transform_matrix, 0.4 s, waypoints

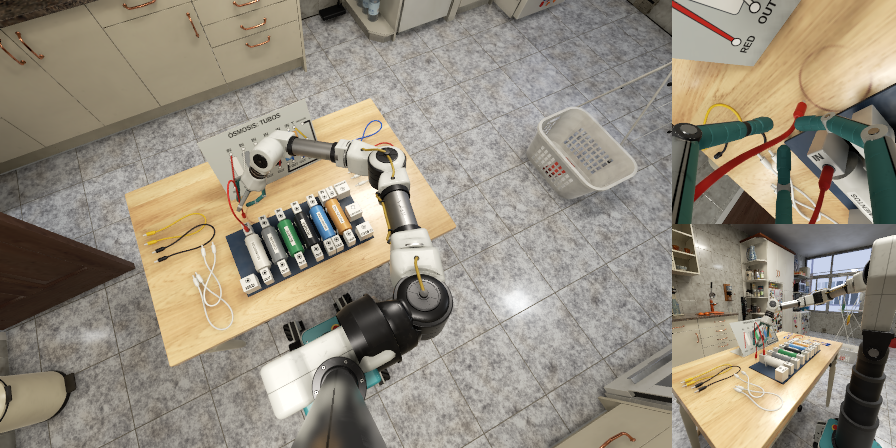R 621 74 102, 7 50 -86, -95 -23 -21, 27, tips 0 -20 199, 17 10 199, -17 10 199. Base. Camera 48 -31 1121, 32 -16 -93, -44 -90 0
matrix: 0.299 -0.952 0.071 0.621 -0.837 -0.226 0.498 0.074 -0.458 -0.209 -0.864 0.102; gripper: 0.027; thumb: 0.000 -0.020 0.199; index: 0.017 0.010 0.199; middle: -0.017 0.010 0.199
base: 0.000 0.000 0.000

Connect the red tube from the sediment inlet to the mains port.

matrix: 0.297 -0.952 0.078 0.622 -0.837 -0.221 0.501 0.075 -0.459 -0.214 -0.862 0.097
